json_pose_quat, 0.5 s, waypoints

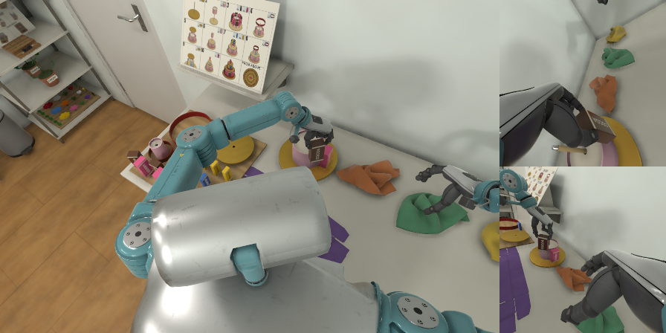R 421 -319 295, -7 42 -90, 99 17 0, 81, tips 15 -2 124, 21 95 126, 4 95 125. L 588 -19 204, 0 1 -100, -49 87 0, 26, tips 15 -18 124, 15 -74 125, 6 -44 63. Base. Camera -28 -77 990, 50 27 -83, 32 -94 -12
{"right": {"position": [0.421, -0.319, 0.295], "rotation": [0.166, -0.628, -0.747, -0.142], "gripper": 0.081, "thumb": [0.015, -0.002, 0.124], "index": [0.021, 0.095, 0.126], "middle": [0.004, 0.095, 0.125]}, "left": {"position": [0.588, -0.019, 0.204], "rotation": [0.002, -0.252, 0.968, 0.002], "gripper": 0.026, "thumb": [0.015, -0.018, 0.124], "index": [0.015, -0.074, 0.125], "middle": [0.006, -0.044, 0.063]}, "base": [0.000, 0.000, 0.000]}

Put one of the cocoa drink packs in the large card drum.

{"right": {"position": [0.421, -0.318, 0.295], "gripper": 0.082}, "left": {"position": [0.589, -0.020, 0.145], "rotation": [0.037, -0.243, 0.969, 0.005], "gripper": 0.011, "thumb": [0.016, -0.038, 0.120], "index": [0.017, -0.054, 0.120]}}
